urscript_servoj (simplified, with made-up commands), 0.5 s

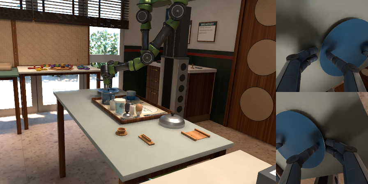R joints 48 -11 95 53 -101 74, 348 -339 22, 13 22 -97, -48 -84 -26, 18, tips 0 -18 146, 12 17 147, -12 18 147. L joints -36 24 51 56 -77 82, 435 -185 22, -13 -22 -97, -48 -84 25, 21, tips 0 20 145, 12 -18 146, -12 -18 146. Torso joints 745. Base. Camera 1122 1476 448, -50 -84 -23, -86 50 5
right: servoj([0.8390, -0.1846, 1.6543, 0.9168, -1.7707, 1.2954])
right: rq_move(218)
right: set_thumb([0.000, -0.018, 0.146])
right: set_index([0.012, 0.017, 0.147])
right: set_middle([-0.012, 0.018, 0.147])
left: servoj([-0.6197, 0.4251, 0.8958, 0.9849, -1.3470, 1.4257])
left: rq_move(213)
left: set_thumb([0.000, 0.020, 0.145])
left: set_index([0.012, -0.018, 0.146])
left: set_middle([-0.012, -0.018, 0.146])
set_torso([0.745])
set_base([0.000, 0.000, 0.0000])

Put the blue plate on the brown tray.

right: servoj([0.8295, -0.1834, 1.6495, 0.9183, -1.7624, 1.2998])
right: rq_move(255)
right: set_thumb([0.000, -0.007, 0.145])
right: set_index([0.012, 0.013, 0.146])
right: set_middle([-0.012, 0.011, 0.147])
left: servoj([-0.6245, 0.4288, 0.8863, 0.9866, -1.3394, 1.4226])
left: rq_move(241)
left: set_thumb([0.000, 0.014, 0.145])
left: set_index([0.012, -0.010, 0.146])
left: set_middle([-0.012, -0.011, 0.146])
set_base([0.000, 0.000, 0.0001])
